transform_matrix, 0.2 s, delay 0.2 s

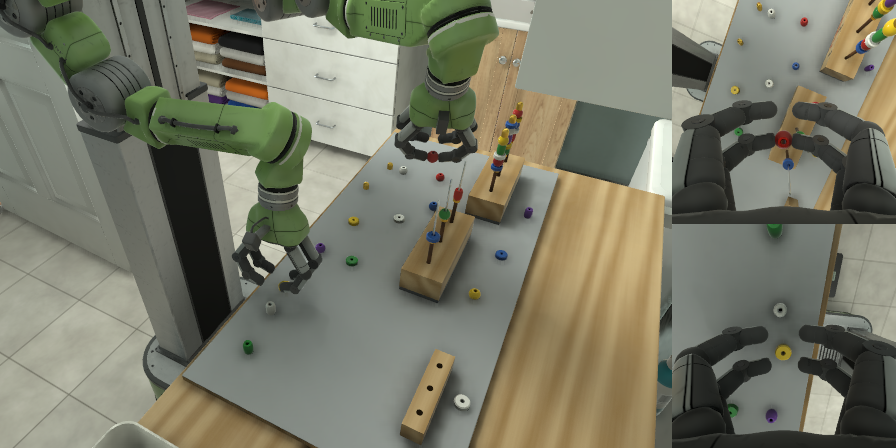R 361 -233 47, 2 -19 -98, -99 -12 0, 27, tips 18 -22 130, 18 22 131, -18 22 130, -18 -21 130. L 523 4 216, -14 35 -93, 93 36 0, 13, tips 18 15 131, 18 -14 131, -18 -15 131, -18 15 131. Base. Camera 713 -689 649, -36 68 -64, 88 47 0
right matrix: 0.118 -0.993 0.023 0.361 -0.975 -0.120 -0.188 -0.233 0.190 0.000 -0.982 0.047; gripper: 0.027; thumb: 0.018 -0.022 0.130; index: 0.018 0.022 0.131; middle: -0.018 0.022 0.130; ring: -0.018 -0.021 0.130
left matrix: -0.329 0.935 -0.136 0.523 0.868 0.356 0.347 0.004 0.372 -0.004 -0.928 0.216; gripper: 0.013; thumb: 0.018 0.015 0.131; index: 0.018 -0.014 0.131; middle: -0.018 -0.015 0.131; ring: -0.018 0.015 0.131
base: 0.000 0.000 0.000

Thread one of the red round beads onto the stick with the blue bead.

right matrix: 0.118 -0.993 0.023 0.361 -0.975 -0.120 -0.187 -0.234 0.189 0.000 -0.982 0.047; gripper: 0.028; thumb: 0.018 -0.022 0.131
left matrix: -0.144 0.988 -0.052 0.564 0.922 0.153 0.355 -0.074 0.359 0.003 -0.933 0.221; thumb: 0.018 0.015 0.130; index: 0.018 -0.015 0.131; middle: -0.018 -0.011 0.129; ring: -0.018 0.011 0.129
